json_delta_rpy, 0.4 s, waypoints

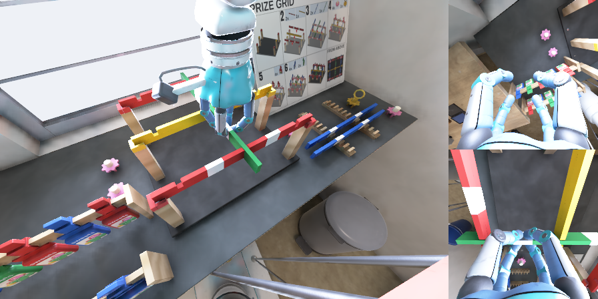R 343 -101 899, 1 -1 -100, 84 -55 1, 9, tips 0 -10 122, 10 0 122, 0 12 122, -12 0 122. L 385 284 1016, 0 0 -100, 45 -89 0, 49, tips 0 31 123, 31 0 123, 0 -31 123, -31 0 123. Base. Head -20 54. Camera 144 -25 1119, 55 -20 -81, -34 -94 0

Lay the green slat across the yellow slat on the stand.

{"right": {"position": {"x": 0.4, "y": -0.1, "z": -0.2}, "rotation": {"roll": 0.0, "pitch": 0.1, "yaw": 0.0}, "grip": 0.04, "thumb": {"thumb_x": 0.0, "thumb_y": -0.2, "thumb_z": -0.3}, "index": {"index_x": -0.5, "index_y": 0.0, "index_z": -0.5}, "middle": {"middle_x": 0.0, "middle_y": -0.5, "middle_z": -0.5}, "ring": {"ring_x": 0.5, "ring_y": 0.0, "ring_z": -0.5}}, "left": {"position": {"x": 0.4, "y": 0.1, "z": -0.7}, "rotation": {"roll": 0.0, "pitch": 0.1, "yaw": 0.0}, "thumb": {"thumb_x": 0.0, "thumb_y": -0.5, "thumb_z": 0.0}, "index": {"index_x": 0.2, "index_y": 0.0, "index_z": -0.1}, "middle": {"middle_x": 0.0, "middle_y": -0.1, "middle_z": -0.1}, "ring": {"ring_x": -0.1, "ring_y": 0.0, "ring_z": -0.1}}}
